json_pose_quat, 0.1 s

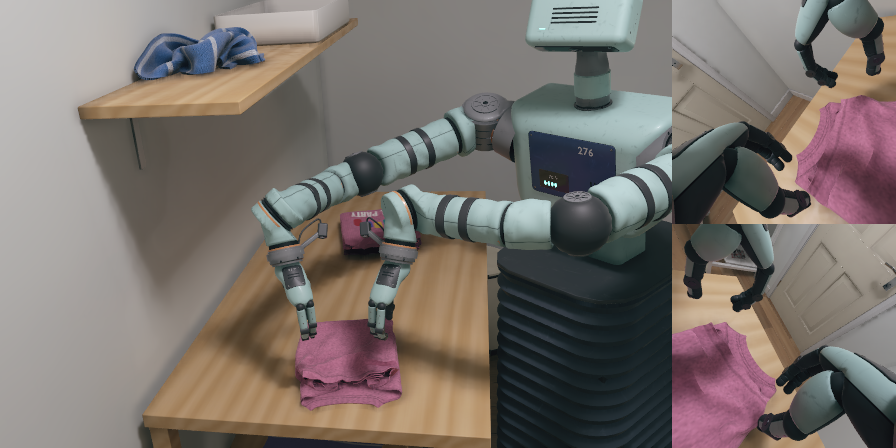R 640 -161 123, -14 -15 -98, 42 89 -19, 35, tips 13 16 105, 17 63 105, 4 63 105. L 542 -66 122, -14 -15 -98, -87 -46 20, 35, tips 12 -15 105, 18 -63 105, 3 -63 105. Base. Camera 1204 728 739, -54 -75 -38, -79 61 -8
{"right": {"position": [0.640, -0.161, 0.123], "rotation": [0.052, -0.222, -0.970, 0.088], "gripper": 0.035, "thumb": [0.013, 0.016, 0.105], "index": [0.017, 0.063, 0.105], "middle": [0.004, 0.063, 0.105]}, "left": {"position": [0.542, -0.066, 0.122], "rotation": [0.102, 0.854, -0.510, -0.021], "gripper": 0.035, "thumb": [0.012, -0.015, 0.105], "index": [0.018, -0.063, 0.105], "middle": [0.003, -0.063, 0.105]}, "base": [0.000, 0.000, 0.000]}

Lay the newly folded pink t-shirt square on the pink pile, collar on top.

{"right": {"position": [0.641, -0.160, 0.122], "rotation": [0.053, -0.222, -0.970, 0.088], "thumb": [0.012, 0.016, 0.105], "index": [0.017, 0.064, 0.105], "middle": [0.004, 0.064, 0.105]}, "left": {"position": [0.542, -0.066, 0.121], "rotation": [0.101, 0.854, -0.510, -0.021], "gripper": 0.036}}
